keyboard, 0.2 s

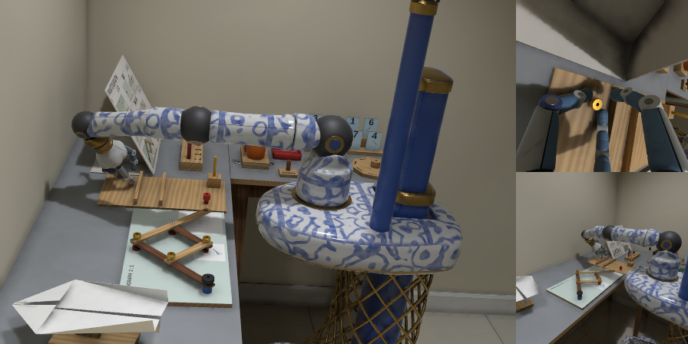R -304 832 1789, 37 76 52, 93 -32 -19, 31, tips 0 -24 146, 19 11 146, -21 13 146. Base. Camera 862, 4 40 91, 99 -10 0

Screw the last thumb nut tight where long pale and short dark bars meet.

> r7 index 1 0 1
